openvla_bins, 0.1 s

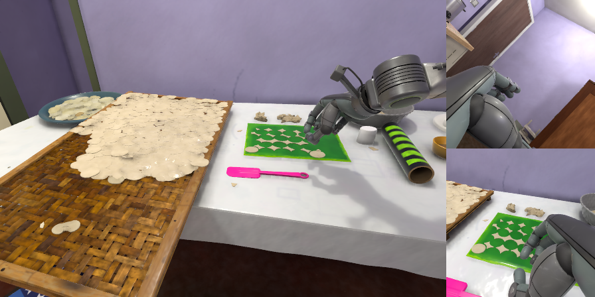R 212 -30 668, -48 70 52, 17 -51 84, 8, tips 20 37 128, 21 74 130, 8 51 88, -12 48 79, -25 47 71. L -167 339 -178, -77 -31 56, 62 -16 76, 114, tips 18 13 147, 25 -124 148, 5 -124 149, -15 -125 145, -33 -123 122. Camera 412, -1 -86 -51

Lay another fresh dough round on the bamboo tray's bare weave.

144 129 137 128 131 126 18 128 128 128 128 128 128 128 128 128 128 128 128 128 128 128 128 128 128 128 128 128 255 128 128 128 128 128 128 128 128 128 128 128 128 128 128 128
